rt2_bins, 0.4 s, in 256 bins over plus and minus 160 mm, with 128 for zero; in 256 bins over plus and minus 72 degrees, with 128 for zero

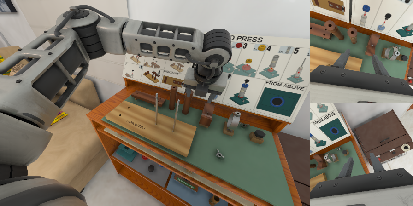R 434 -317 260, 51 -14 -85, -26 -97 0, 50. L 506 43 176, 46 2 -89, 3 -100 -1, 66. Base. Camera 117 38 425, 70 34 -62, 44 -90 0

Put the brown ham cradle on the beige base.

0 128 128 128 128 128 128 140 153 93 79 128 129 123 102 128 128 128
